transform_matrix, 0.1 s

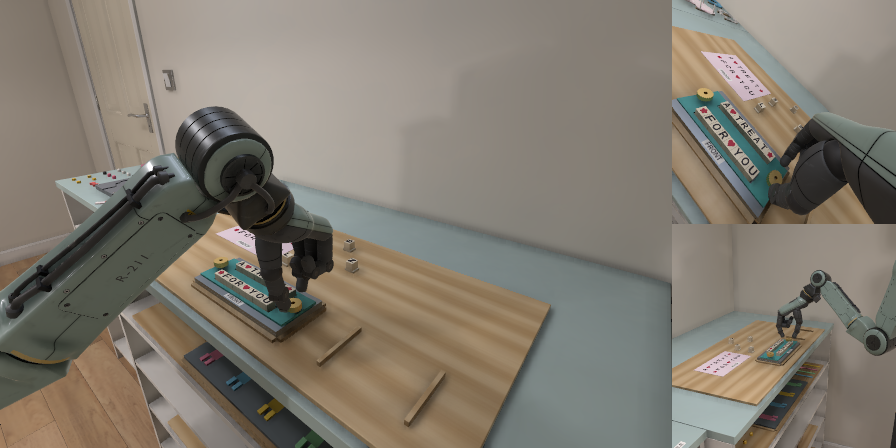R 449 317 921, 0 0 -100, 33 94 0, 16, tips 19 31 149, 20 81 150, 8 53 89, -13 49 80. Base. Camera 558 -117 1220, -9 91 -40, 100 10 -1
matrix: -0.942 0.334 0.005 0.449 0.334 0.942 0.002 0.317 -0.004 0.004 -1.000 0.921; gripper: 0.016; thumb: 0.019 0.031 0.149; index: 0.020 0.081 0.150; middle: 0.008 0.053 0.089; ring: -0.013 0.049 0.080
base: 0.000 0.000 0.000

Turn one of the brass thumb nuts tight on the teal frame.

matrix: -0.944 0.331 0.000 0.449 0.331 0.944 0.005 0.317 0.002 0.004 -1.000 0.921; thumb: 0.019 0.032 0.149; middle: 0.007 0.053 0.089
